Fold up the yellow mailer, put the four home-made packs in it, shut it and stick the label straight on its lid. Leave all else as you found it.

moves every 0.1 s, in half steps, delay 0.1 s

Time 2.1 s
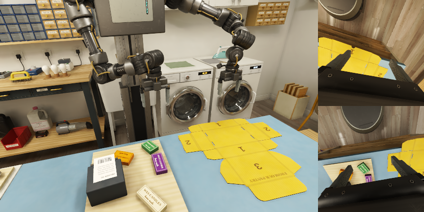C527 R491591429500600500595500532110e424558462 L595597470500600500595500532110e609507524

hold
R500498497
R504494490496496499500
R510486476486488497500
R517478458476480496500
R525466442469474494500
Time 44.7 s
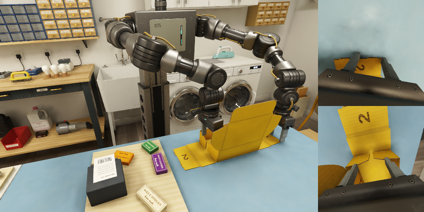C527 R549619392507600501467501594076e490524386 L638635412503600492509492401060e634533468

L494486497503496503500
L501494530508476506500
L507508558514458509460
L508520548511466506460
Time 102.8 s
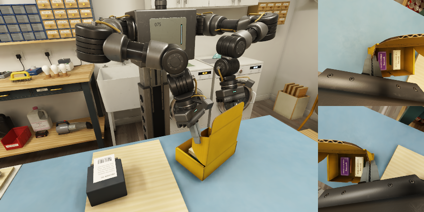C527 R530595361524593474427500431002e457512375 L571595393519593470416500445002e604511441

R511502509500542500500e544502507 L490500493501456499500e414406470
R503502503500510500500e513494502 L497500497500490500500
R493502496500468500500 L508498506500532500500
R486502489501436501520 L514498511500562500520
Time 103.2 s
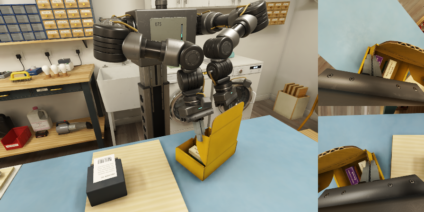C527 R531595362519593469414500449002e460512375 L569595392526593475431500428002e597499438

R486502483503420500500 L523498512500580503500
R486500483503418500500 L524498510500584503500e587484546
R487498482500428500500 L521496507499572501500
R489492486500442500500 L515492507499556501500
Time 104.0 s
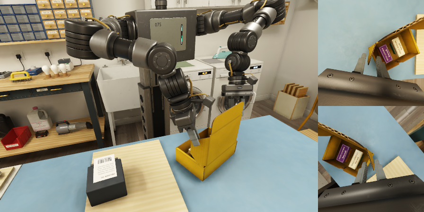C527 R525589356535593494481501402022e442506374 L576589397497593464400498503043e622491455

R494410506506510511500 L524456524508500517540
R532430513513536521500 L521482510515484524540
R565450518515558530500e634436514 L521500502518476530534
R579460520517570534500e669424533 L521504499518474530500
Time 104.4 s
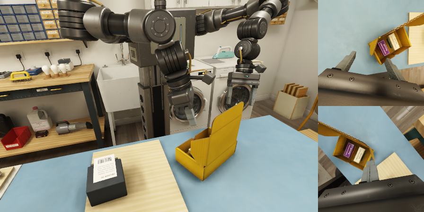C527 R526571358526596496468505405000e455493376 L580581401486594470401485499097e630490463

R585462523518572536500e686422558 L518502502518472530500
R582464526515568533500e689440578 L514496503517472528500
R579480518508546523500e661482578 L513496504517474528500
R573504512504524510500 L513494499517474528500
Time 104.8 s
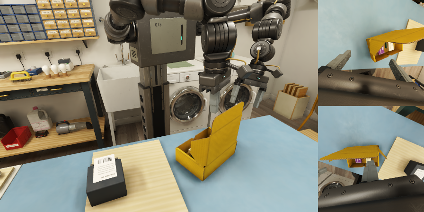C527 R544564363501600500426501433000e492481390 L584582401470593478409465477110e635494467

R539528512500508503500 L514498497518474530500
R503534514496502499500 L513498496518474530500
R484528515493500493500 L511496497517474528500
R480522517490500490500 L510494499517474528500
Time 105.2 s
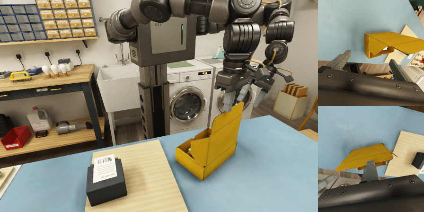C527 R551568366499600500422499438000e494485391 L588581401454587482425451456110e639500471

R477530522486500489500 L516496499517474528500
R476536524482500487500 L517498494518474530500
R476546524479498484500 L518500490518474530500
R476558524479498484500 L516500490517476528500
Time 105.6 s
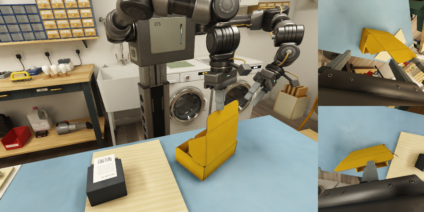C527 R546569372509599487421499438000e480484384 L590579402440578482447444437110e642506475

R479566521479498484500 L511500492510486518500
R483556517480500483500
R487552513483500486500
R493552504486500489500
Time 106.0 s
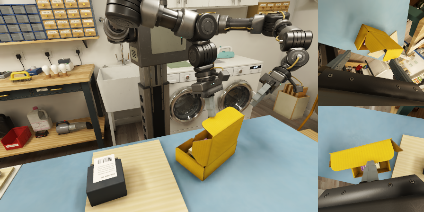C527 R542581376521594473422500438000e474491380 L593579401433572481459443429110e643509476

R500552494490500493500 L500500500
R504542490493500496500 L500502497
R493494504 L486508486
R476446521503502500500e483450503 L468514476
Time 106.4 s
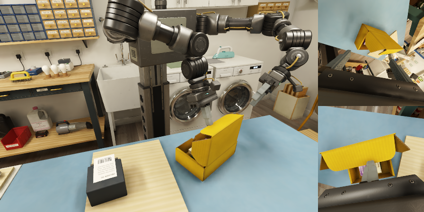C527 R542589376525591468421500438000e474496379 L592579400433572481459443429110e642509475

R453436509511520497500 L458514471
R434458484521542493500 L458514471
R421482457531560489500 L461516469501498499500
R416498440535572488500 L462516470e475506469
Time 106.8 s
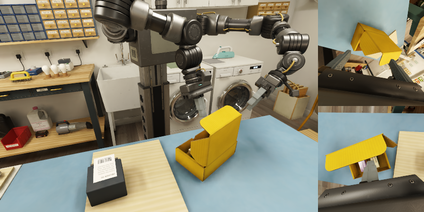C527 R532579376522593472411508455000e461490377 L584583394433572481458443430110e637512468

R414504436537576486500 L478510480e483502483
R419506437537576486500 L492502494e494500494
R440512444540572489500 Le501500499
R465524447544570490500
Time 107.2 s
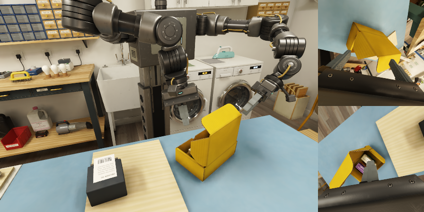C527 R515580362520597487403522512000e442495375 L580584391434572481459443429110e635512466

R495542449551568492500
R515552449555564491500
R527556451555562491500 L500502497
R527552456551558492500e575554502
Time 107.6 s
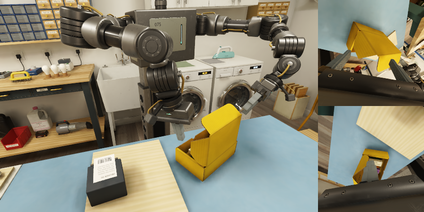C527 R514589351526596514423512563000e448507374 L580584391434572481459443429110e635513466

R519530473531536495500
R507508487511514497500
hold
hold
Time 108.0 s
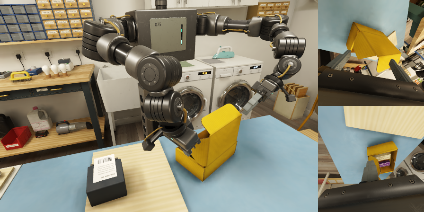C527 R518594346533591526439500579000e456511375 L580584391434572481459443429110e635513466

hold
hold
hold
R500500500
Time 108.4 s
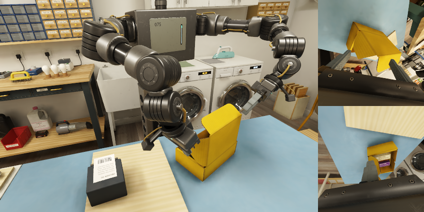C527 R518594346533591526439500579000e456511375 L580584391434572481459443429110e635513466

hold
hold
hold
R521512516501498501500 L477512486500498500500
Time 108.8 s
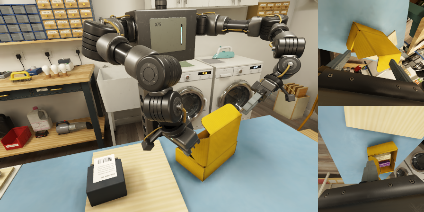C527 R518594346533591526439500579000e456511375 L580584391434572481459443429110e635513466

R541522533 L455520474
R538518541 L446516477500498500500
R522506540 L453506487
R515500538 L456500493
